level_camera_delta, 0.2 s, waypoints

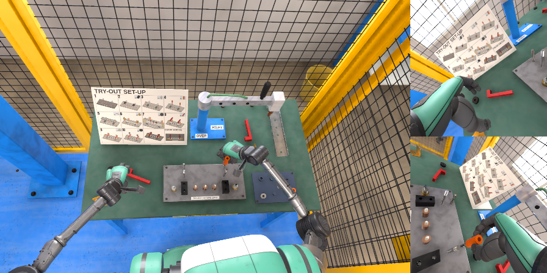R 194 1191 481, 0 100 1, -75 -1 67, 15, tips 14 31 124, 23 61 125, 6 62 125, -10 43 56, -22 42 50. L -230 1165 360, 1 100 1, 5 1 -100, 68, tips 15 -6 124, 24 -88 125, 6 -89 125, -10 -40 66, -22 -39 60. Base. Camera 1336, 7 89 44, 100 -8 0

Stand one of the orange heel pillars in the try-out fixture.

R500505501499500501485t500510498i499495499m500495498r500499500l500500500 L500500500500500500501t500500500i500500500m500500500r500500500l500500500 B500500500
